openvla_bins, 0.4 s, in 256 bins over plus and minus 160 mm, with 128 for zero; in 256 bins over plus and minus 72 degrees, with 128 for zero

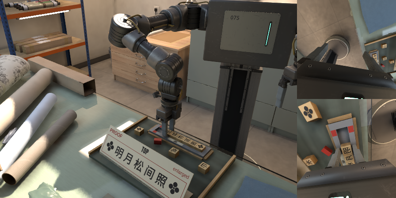R 82 130 1091, 0 88 48, 64 -37 67, 38. L 484 7 878, 0 88 48, -96 13 -24, 110. Camera 678, 0 -88 -48

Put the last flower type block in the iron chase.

105 106 121 128 126 128 102 128 128 128 128 128 128 255
